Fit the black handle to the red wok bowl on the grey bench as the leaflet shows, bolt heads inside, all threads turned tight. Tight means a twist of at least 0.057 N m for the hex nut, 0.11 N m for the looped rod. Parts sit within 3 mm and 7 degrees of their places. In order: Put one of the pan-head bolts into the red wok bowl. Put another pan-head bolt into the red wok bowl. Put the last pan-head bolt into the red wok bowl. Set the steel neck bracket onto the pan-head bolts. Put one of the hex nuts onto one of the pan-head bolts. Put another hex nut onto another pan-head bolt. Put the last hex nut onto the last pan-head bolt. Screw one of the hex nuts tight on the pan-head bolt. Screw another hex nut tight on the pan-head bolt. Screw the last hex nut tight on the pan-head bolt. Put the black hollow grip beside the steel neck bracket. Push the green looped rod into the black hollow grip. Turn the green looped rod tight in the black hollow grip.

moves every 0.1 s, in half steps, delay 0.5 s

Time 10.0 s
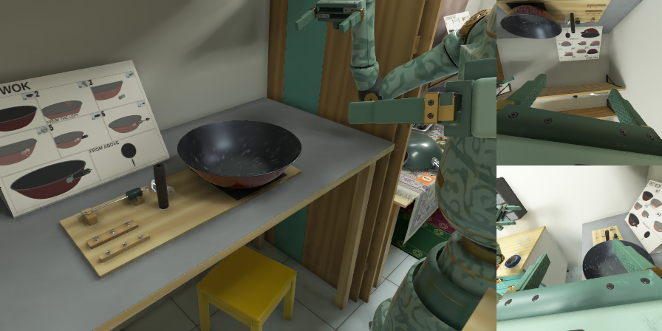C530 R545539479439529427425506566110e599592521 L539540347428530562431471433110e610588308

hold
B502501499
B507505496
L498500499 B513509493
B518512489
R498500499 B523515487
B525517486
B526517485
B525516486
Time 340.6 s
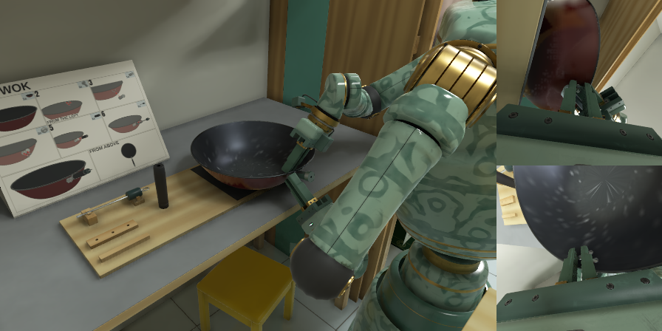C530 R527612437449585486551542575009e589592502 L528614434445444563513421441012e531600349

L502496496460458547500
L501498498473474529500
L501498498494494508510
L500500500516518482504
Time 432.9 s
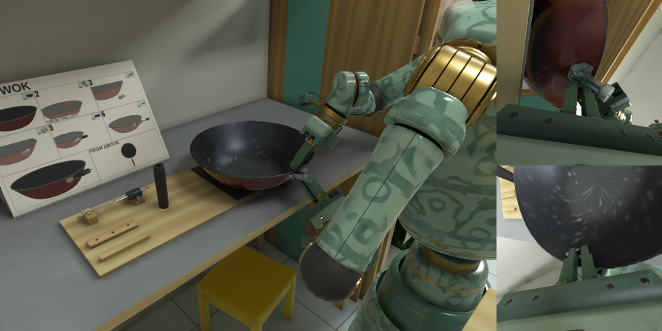C530 R532612440447584485544542579009e592593508 L535613440446444563526418450008e535604352

L503498499515516481504e485496508
L501498498532534460500
L500496500541542452500
L501496498539540455500
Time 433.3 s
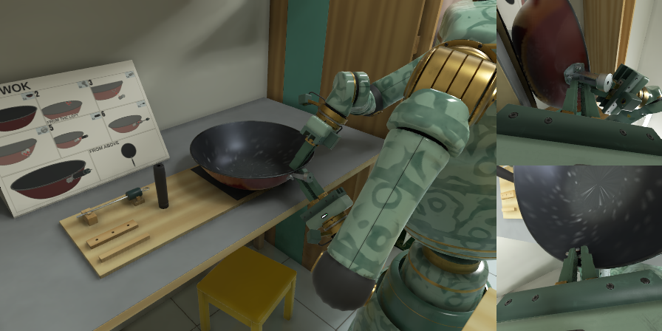C530 R532612440447584485544542580009e592593508 L535614440445445563561422485008e539605349

L501496498526526473500
L501498498505506494488
L500500500484482518500
L499502502468466540500
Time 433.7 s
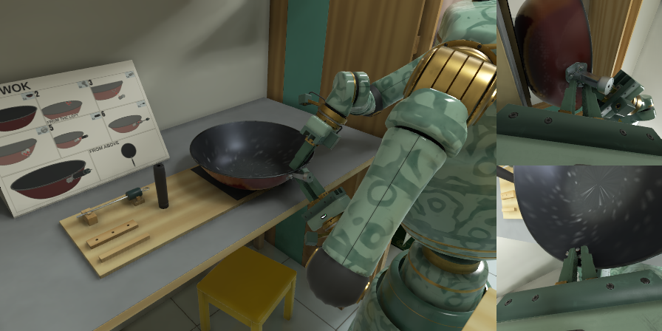C530 R532612441447584485544542580009e592593508 L535614440445445563544417465012e537605351

L499502502460458547500
L499502502461460545500e518506491
L500502500476474528500
L502500501495494506510
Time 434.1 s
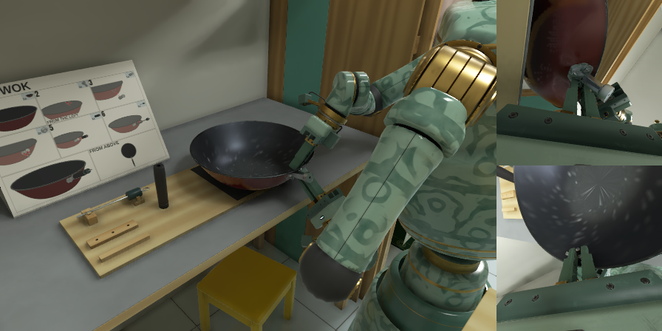C530 R532612440447584485544542580009e592593508 L535613440445445563526417450007e535604352

L503498499515516481505
L501498498531534462500
L501496498540542453500
L501496498539540455500
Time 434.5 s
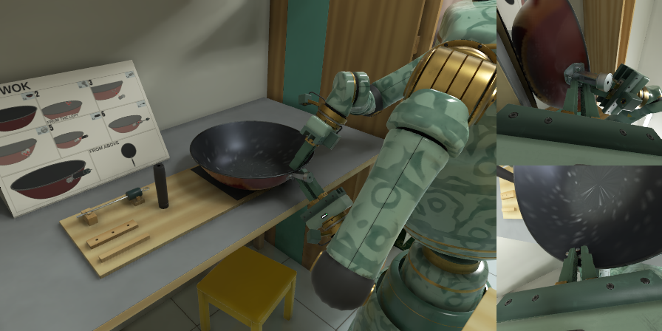C530 R532612440447584485544542580009e592593508 L535614440446445563562423485007e539605350

L501496498526526473500
L501498498508506493488
L500500500484482518500e504502500
L499502502466466539500
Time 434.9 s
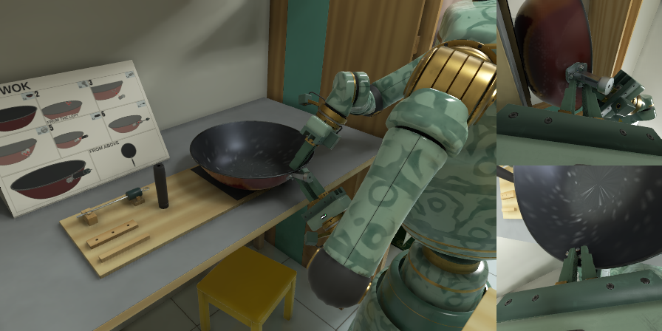C530 R532612440447584485544542580009e592593508 L535614440445445563544417465012e538605350

L499502502459458548500
L499502502461460545500
L500502500474474527500
L502500501495494506510
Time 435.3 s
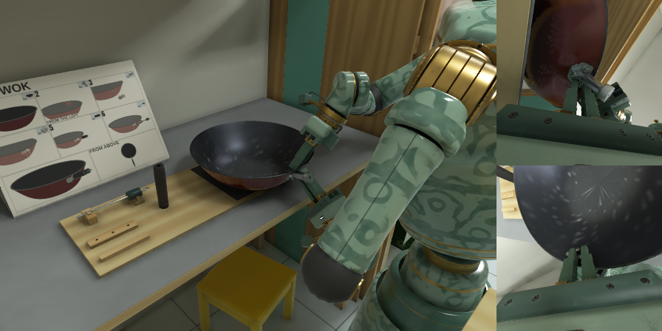C530 R532612440447584485544542580009e592593508 L535613440445444563526418450008e535604352

L503498499516516482504
L501498498534534461500
L498496499540542453500
L501496498539540455500e474490516
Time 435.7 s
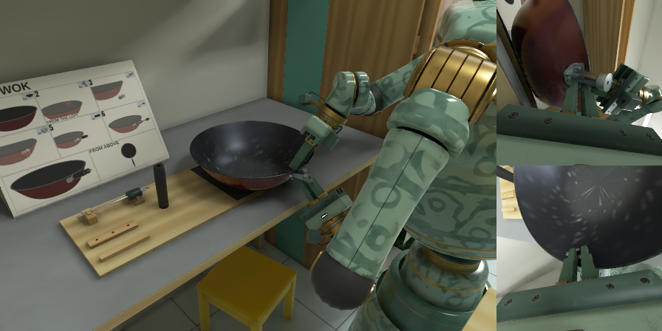C530 R532612440447584485544542580009e592593508 L535614440446445563561423485008e539605350

L501498498524524472500
L500498500506506492488
L500500500484484518500
L501502503466466539500
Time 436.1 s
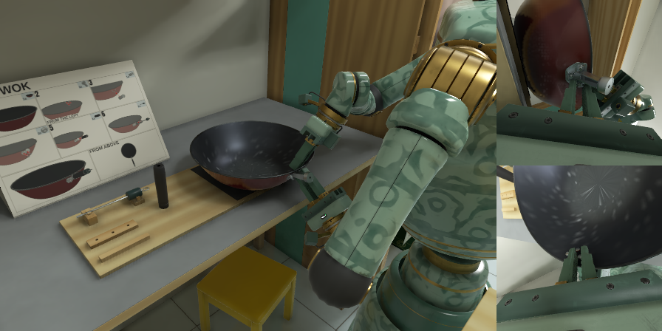C530 R532612440447584485544542580009e592593508 L535614440445444563544417465012e538605350

L501502503460458547500
L499502502461460545500
L500502500475476530500
L500500500494494508510
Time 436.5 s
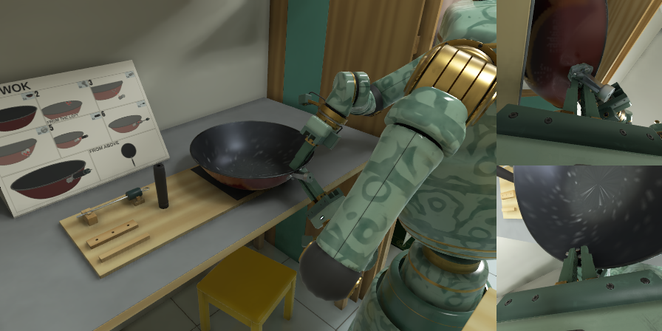C530 R532612440447584485544542580009e592593508 L535613440445445563526417450007e535604352

L502498501516516482505
L503496499532534460500
L501496498540542453500e472492515
L499496497539540455500
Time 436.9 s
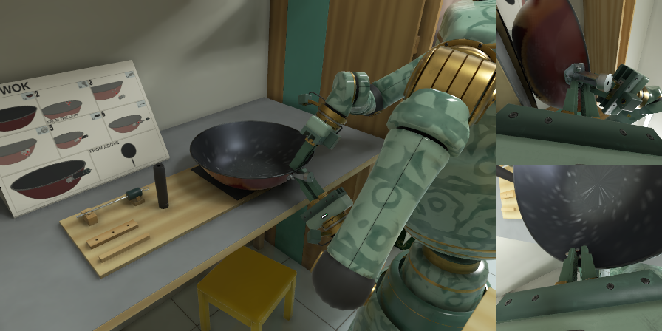C530 R532612441448584485544542580009e592593508 L535614440445445563561422485007e539605350

L501498498524524472500
L501498498506506492488
L500500500485484519500
L499502502468466540500
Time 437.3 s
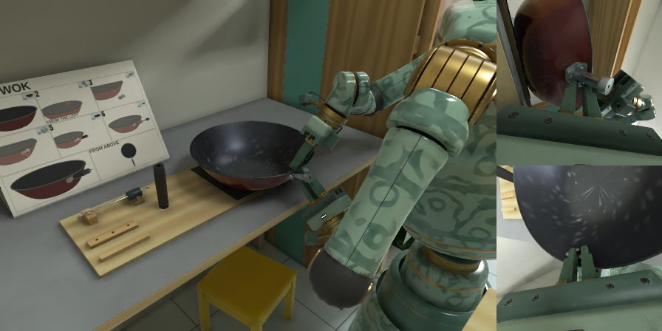C530 R532612440447584485544542580009e592593508 L535614440445445563549418470012e538605350

L499502502460458547500
L499502502461460545500
L499502502474474527500
L500500500495494506510
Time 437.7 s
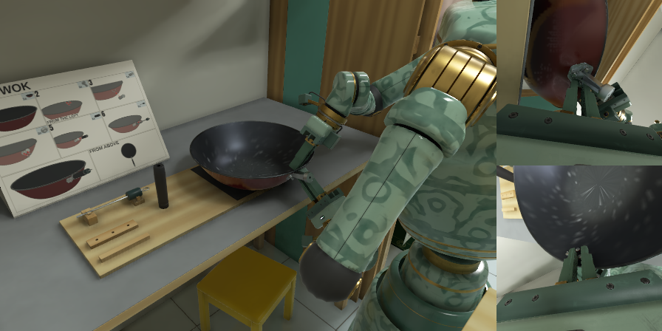C530 R532612440447584485544542580009e592593508 L535613440445445563526417450008e535604352

L502498501516516482504
L501498498532534460500e477492513
L501498498539542451500
L501496498539540455500
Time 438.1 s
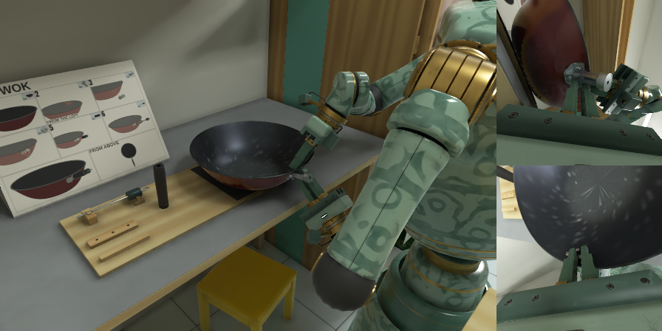C530 R532612440447584485544542580009e592593508 L535614440446444563562423485008e539606349

L501496498526526473500
L500498500505508494488
L500500500484484518500
L499502502469466538500
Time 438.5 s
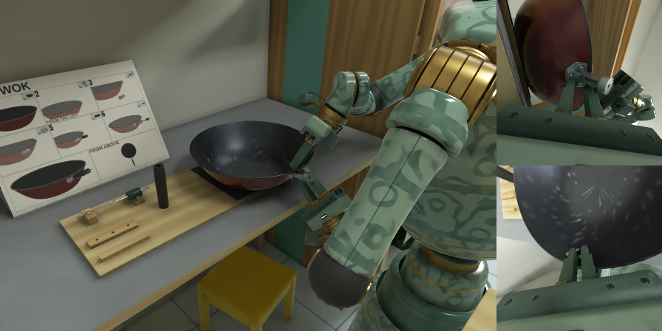C530 R532612441447584485544542580009e592593508 L535614440445445563544417465018e538605350

L499502502460458547500
L499502502461458545500e518506491
L500502500475474530500
L502500501490490511510
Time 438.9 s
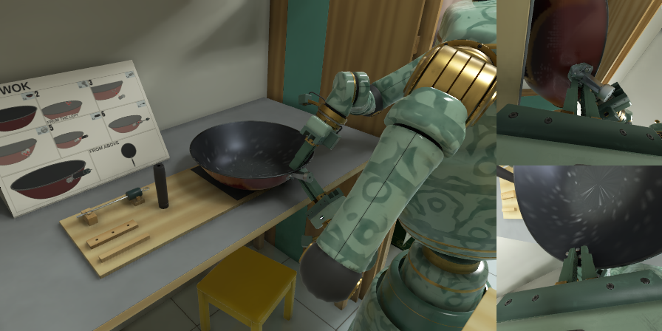C530 R532612440447584485544542580009e592593508 L535613440446445563524418449007e535604352

L502500501497498501505
hold
hold
hold
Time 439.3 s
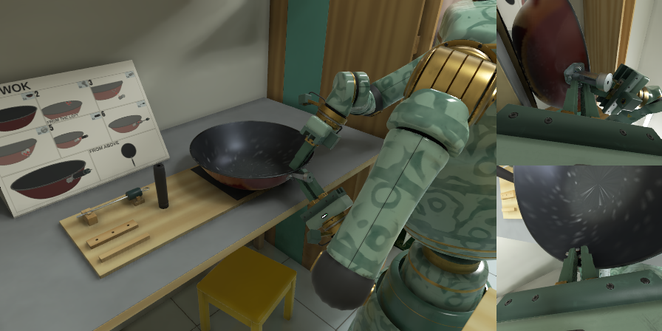C530 R532612440447584485544542580009e592593508 L535614440445445563561422485007e539605350

hold
L501496498517520480500
L501496498535538460500
L501496498543544453500
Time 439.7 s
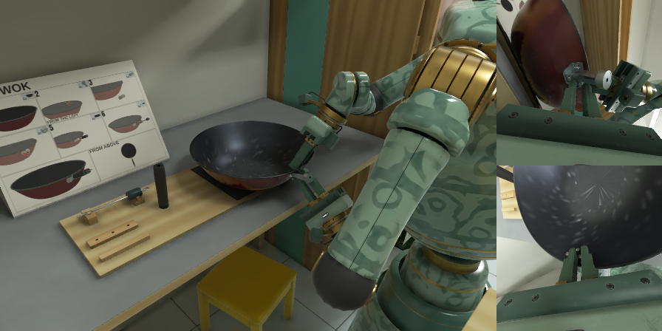C530 R532612441447584485544542580009e592593508 L535614440445445563563423488012e539606350

L501496498539540455500
L501496498524524472500
L501498498505506494488
L500500500485484519500
L499502502468466540500e513506493
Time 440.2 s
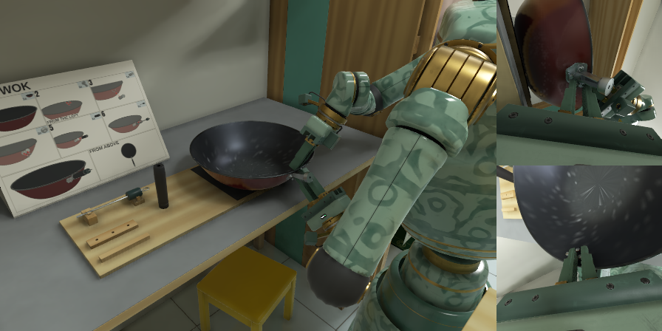C530 R532612440447584485544542580009e592593508 L535614440446445564543417465012e537605350

L499502502460456547500
L499502502461458545500
L500500500476476528500
L500500500494494508510
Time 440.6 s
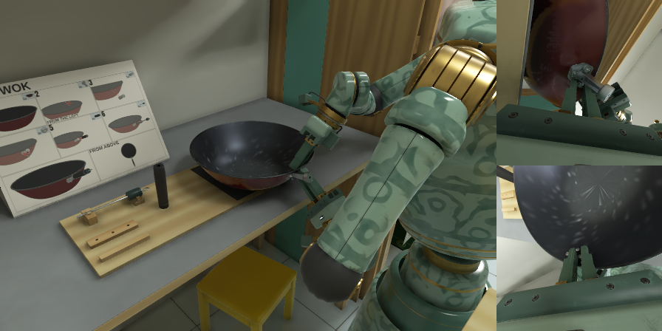C530 R532612440447584485544542580009e592593508 L535613440446445564525417450008e535604352

L500498500516516482504
L501496498532534460500
L501498498539542451500e474490516
L501496498539540455500
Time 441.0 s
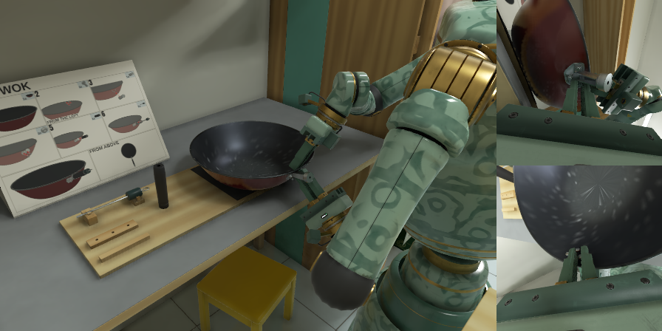C530 R532612440447584485544542580009e592593508 L535614440446445563561423485008e539605350

L501496498526526473500
L501498498506506492488
L500500500484484518500
L499502502468466540500
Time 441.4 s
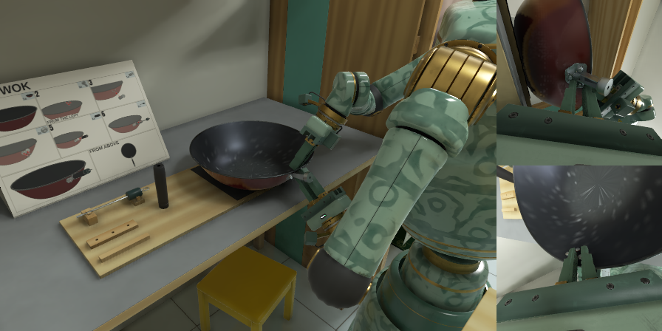C530 R532612441447584485544542580009e592593508 L535614440446445563544417465012e538605350

L499502502461458548500
L499502502461460545500
L500500500474474527500
L500500500495494506510
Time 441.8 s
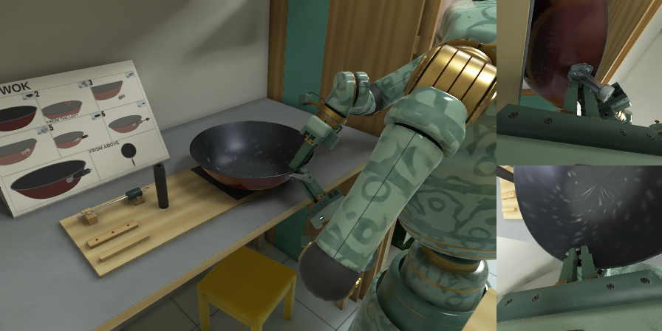C530 R532612440447584485544542580009e592593508 L535613440446445563525417450007e534604352

L500498500516516482505
L501496498534534461500e477494513
L501496498540542453500
L501496498539540455500
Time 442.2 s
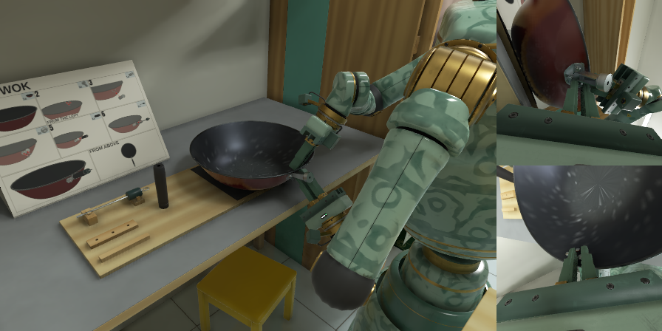C530 R532612440447584485544542580009e592593508 L535614440446445563561422485007e539605349

L503496499525526470500
L500498500506506492488
L500500500485484519500
L499502502468466540500
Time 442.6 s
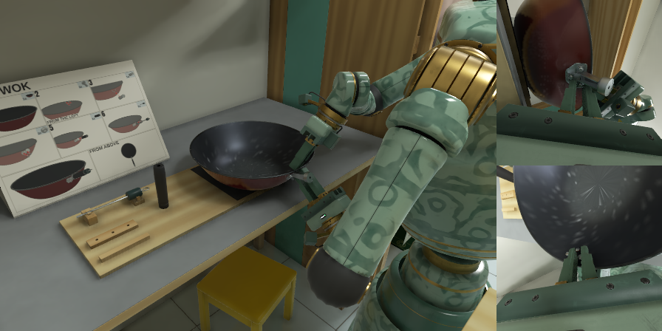C530 R532612440447584485544542580009e592593508 L535614440446445563549418470012e537605350

L499502502459456548500
L499502502460458547500e516506490
L499502502473474529500
L500500500495494506510
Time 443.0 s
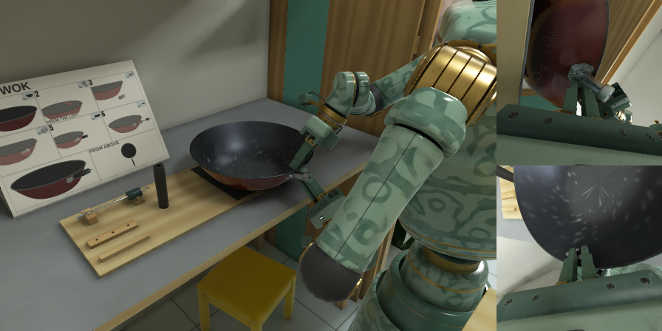C530 R532612440447584485544542580009e592593508 L535613440446445563525417450008e535604352

L500498500516516482504
L501496498534534461500
L501496498541544452500
L501496498538542454500
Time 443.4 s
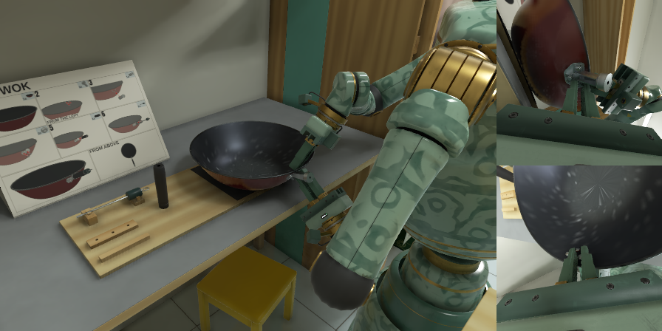C530 R532612440447584485544542580009e592593508 L535614440446445563562423485008e539605350

L499498497524526472500
L498498499506506492500
L500500500485484519488
L499500502468466540500e514506494
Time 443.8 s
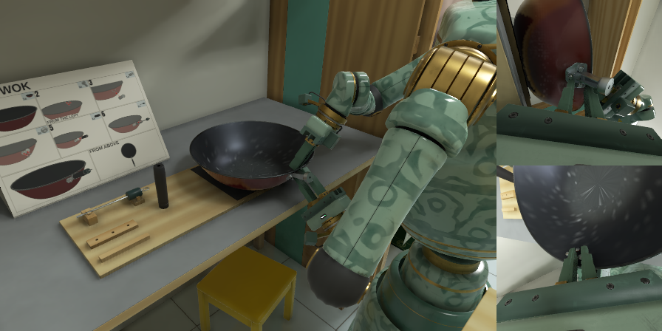C530 R532612440447584485544542580009e592593508 L535613440446444563544417465018e537605350

L499502502460456547500
L499502502461458545500
L500502500476474528500
L500500500494494508510
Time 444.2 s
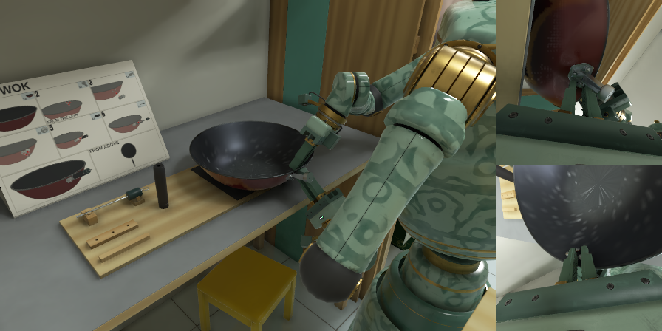C530 R532612440447584485544542580009e592593508 L535613440446445564525417450007e535604352

L501498498515516481505
L501498498532534460500
L501496498541542452500e474490516
L501496498539540455500
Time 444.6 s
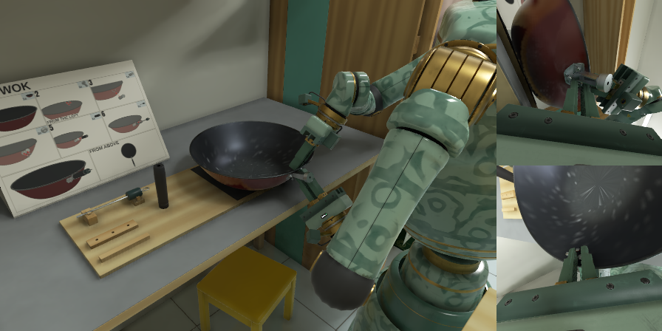C530 R532612440447584485544542580009e592593508 L535614440446445563561423485007e539605350

L501496498524526472500
L501498498505506494488
L500500500485482519500
L499502502468466540500
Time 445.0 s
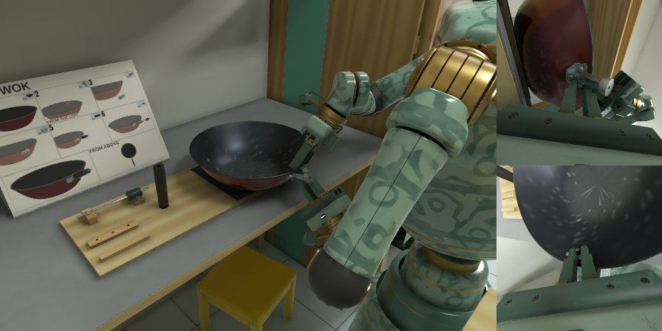C530 R532612440447584485544542580009e592593508 L535614440446445563543417465012e538605350

L499502502460458547500
L497502501461458545500
L497502501475474530500
L500500500494494508510
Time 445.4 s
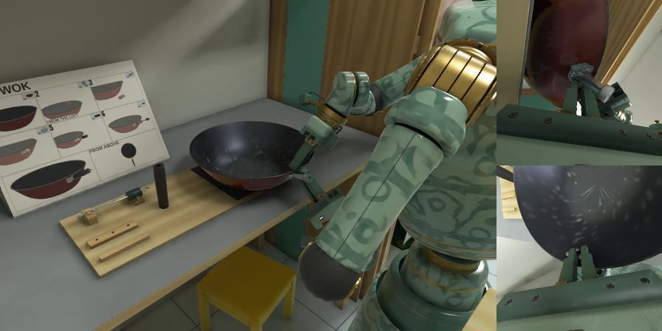C530 R532612440447584485544542579009e592593508 L535613440446445564526417450008e534603352

L500498500515516481504e486496509
L501498498532534460500
L501496498541542452500
L501496498540540453500
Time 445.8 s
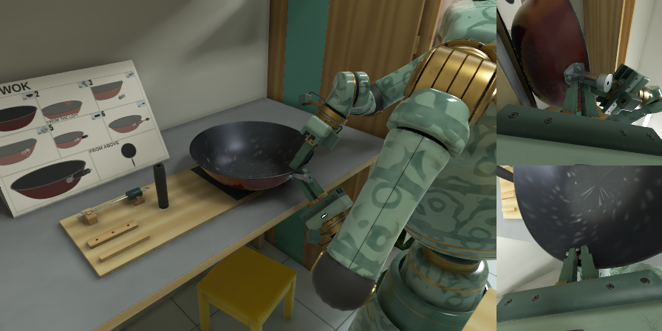C530 R532612440447584485544542580009e592593508 L535614440446445563561422485008e539605349

L501496498525526470500
L500498500506506492488
L500500500485482519500
L499502502468466540500
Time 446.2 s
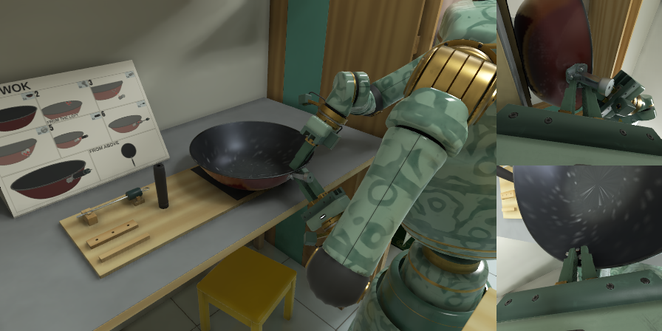C530 R532612440447584485544542580009e592593508 L535614440446445564544417465012e537605350

L499502502459458548500e516506490
L497502501460458547500
L497502501476474528500
L500500500491492509510
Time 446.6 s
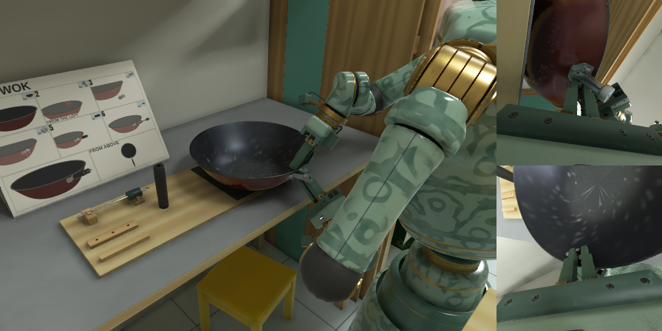C530 R532612440447584484544542579009e592593508 L535613440446445563525417450007e535604352

L500500500497498501505
hold
hold
hold
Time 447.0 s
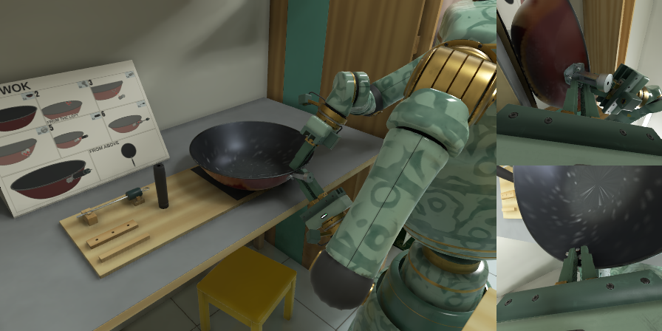C530 R532612440447584485544542580009e592593508 L535614440446445563561423485007e538605350

hold
L502498501520520479500
L504496500539538455500
L503494499546546447500
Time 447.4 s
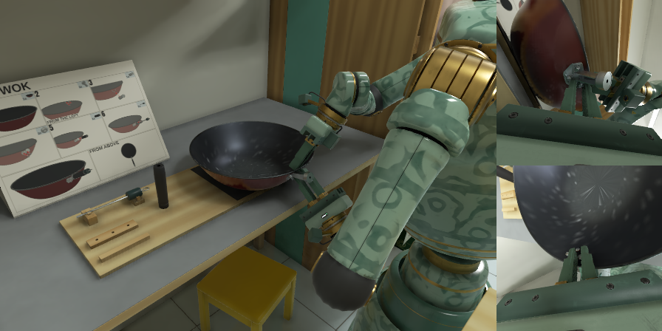C530 R532612440447584485544542580009e592593508 L535614440446445563563423487012e539605349

L503494499541542452500
L503496499527528469500
L501498498510510489488e489496508
hold
hold
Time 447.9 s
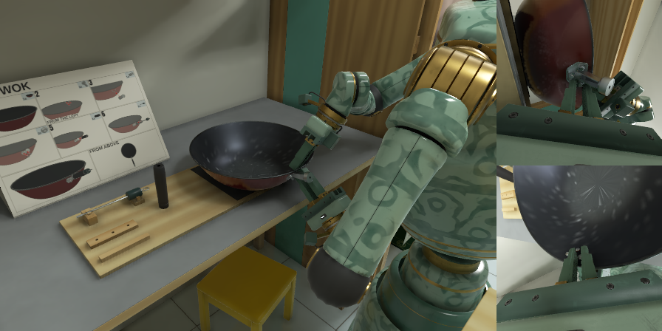C530 R532612440447584485544542580009e592593508 L535614440445445563541417463012e537605351

hold
L500498500497496505500
L499500502477476526500
L498502504455454551500
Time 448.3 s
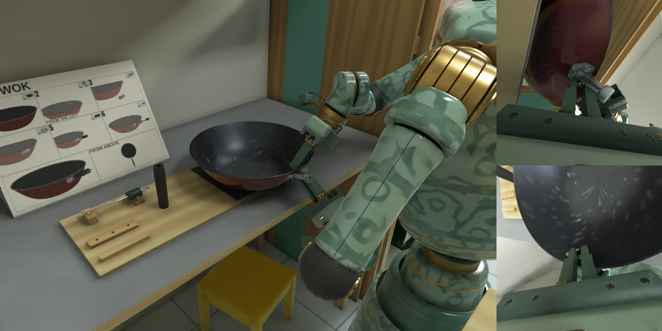C530 R532612440447584484544542580009e592593508 L535613440446445563518419445008e534604353

L496504503447444562500
L497504501449446559500
L497502501467466537500
L500500500486488513500
L500500500
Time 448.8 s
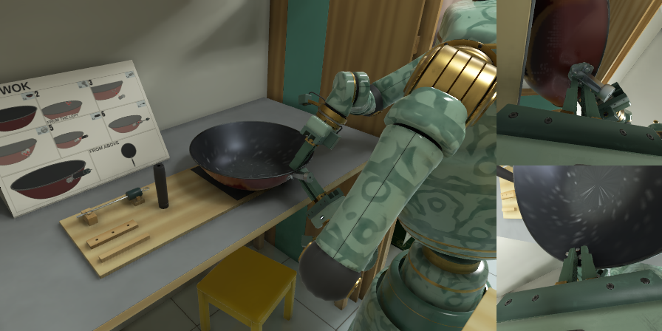C530 R532612440447584485544542580009e592593508 L535613440446445563528417452008e535604352

L500500500500500500500
L500500500503502499500
L502500501506506492500
L502500501511512488510
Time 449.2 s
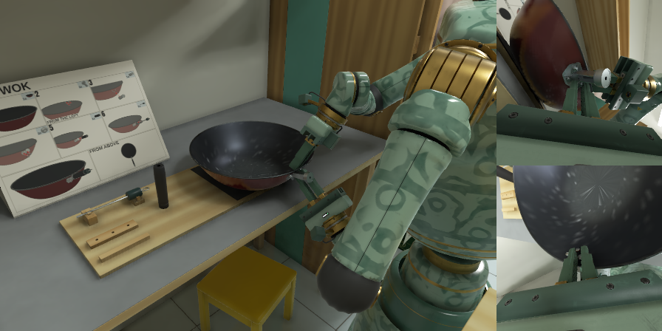C530 R532612440447584485544542580009e592593508 L535614440445445563569428497008e541606349

L502498501507510490504
L500500500
L500500500501500498500
hold
